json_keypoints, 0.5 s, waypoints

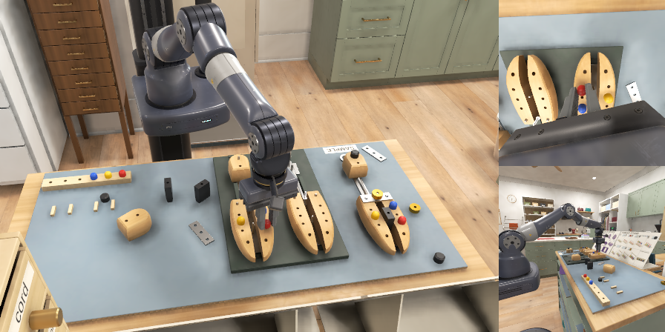R 703 92 81, 0 0 -100, 10 -100 0, 17. Base. Camera 1285 -153 766, -72 25 -64, 32 95 1
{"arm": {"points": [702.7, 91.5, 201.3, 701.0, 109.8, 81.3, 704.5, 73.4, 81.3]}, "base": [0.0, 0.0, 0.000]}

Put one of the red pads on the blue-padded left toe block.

{"arm": {"points": [702.6, 91.2, 192.5, 701.4, 107.0, 72.5, 704.4, 76.3, 72.4]}, "base": [0.0, 0.1, 0.000]}
